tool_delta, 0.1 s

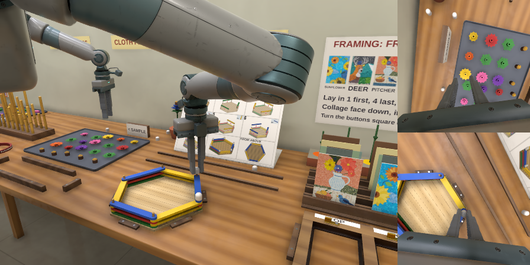R -11 377 749, 0 100 0, 92 0 38, 17. L -435 318 1205, 0 100 0, -13 0 -99, 36. Base. Camera 440, 0 32 95, 100 1 0

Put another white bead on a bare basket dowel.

R500500508500500500484 L500500500 B500500500
